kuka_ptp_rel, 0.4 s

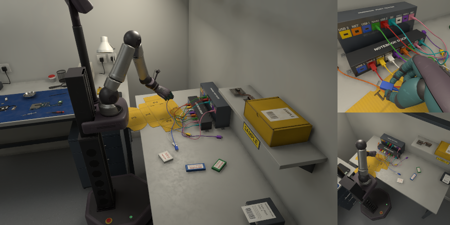R joints -25 33 23 124 79 -51 13, 463 225 959, 44 35 -83, 63 -78 0, 5, tips 16 32 124, 16 61 125, 7 44 65, -10 42 58, -21 41 53. Torso joints 725. Base. Camera 205 -1341 1819, 13 84 -53, 98 -17 -4

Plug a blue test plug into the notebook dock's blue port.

PTP_REL {A1 -3.83, A2 9.06, A3 0.10, A4 -13.23, A5 13.74, A6 -10.22, A7 0.39}
GRIP(0.0)
